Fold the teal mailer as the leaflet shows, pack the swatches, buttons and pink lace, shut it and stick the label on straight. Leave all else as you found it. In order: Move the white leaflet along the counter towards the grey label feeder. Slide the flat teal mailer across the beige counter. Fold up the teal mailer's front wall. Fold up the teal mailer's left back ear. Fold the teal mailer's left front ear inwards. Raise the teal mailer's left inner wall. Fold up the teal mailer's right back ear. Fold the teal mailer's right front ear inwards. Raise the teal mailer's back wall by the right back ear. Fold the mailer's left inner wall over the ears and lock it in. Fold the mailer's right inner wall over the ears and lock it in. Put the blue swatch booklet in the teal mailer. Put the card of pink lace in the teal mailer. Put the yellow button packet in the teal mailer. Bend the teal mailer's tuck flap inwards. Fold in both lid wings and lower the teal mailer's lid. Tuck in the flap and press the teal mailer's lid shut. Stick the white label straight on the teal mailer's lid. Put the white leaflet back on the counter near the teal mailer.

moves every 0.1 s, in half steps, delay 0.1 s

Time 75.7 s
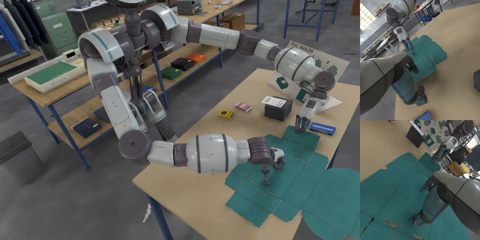C536 R567711416512598487571501571060t521504653i521613654m508555593e435642408 L618704473494599490569511571027t524475633i525409635m509446593e575622573

L501504503467500512500
L500506500469500513500t500499500
Rt504512501i501494501 L492516489476502512500i500501500
Rt504511501 L482526477483502511500i500500501
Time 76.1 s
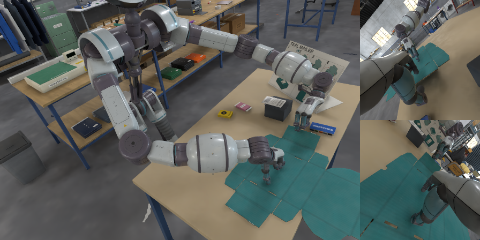C536 R568711416512598487571501571058t522506653i521612654m508555593e435642408 L618704472486593467568534565027t524474633i525409635m509446593e573630578

L481526475490502511500t500499500i500500501
Rt503509501i501495501 L490518484495502506500t500496499i500503499m500500499
Ri501495501 L499508493t500498500i500502500m499500500
Rt503506501 L502504496499500502500t500496500i501505500m499500500
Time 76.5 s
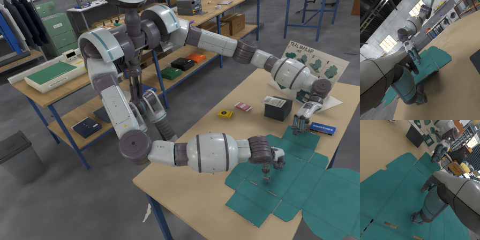C536 R568711416512598487571501571053t523509654i521611655m508555593e436642408 L614708468480590461567542561023t524472633i525411635m509446593e570635573

Rt502504501 L502502496t500497500i501505500m500500501
Rt502502501 L502502496i501505500
Rt502501500 L502500496t500498500i500504500
Rt502500500 L501500494504500497500t500498500i500503500
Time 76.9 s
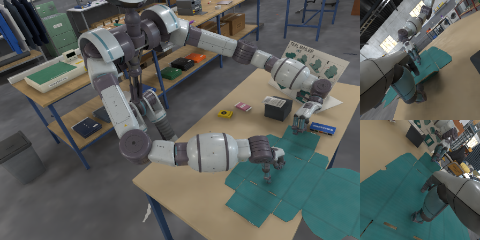C536 R568711416511598487571501570052t522510654i521610655m508555593e436642408 L614707468479589460566543561018t524469633i526416635m508446593e570635573

Rt502498500 L499498493505500496500t499497500i500504500e507486508
Rt502498500i501497501 L499496493505500496500t500497500i501504500e508486511
Rt501497500 L500498496505498496500t500501500i500502500e505490512
Rt501496500i501498501 L498500495506498496500t500498499i500502499m500500498e505492512
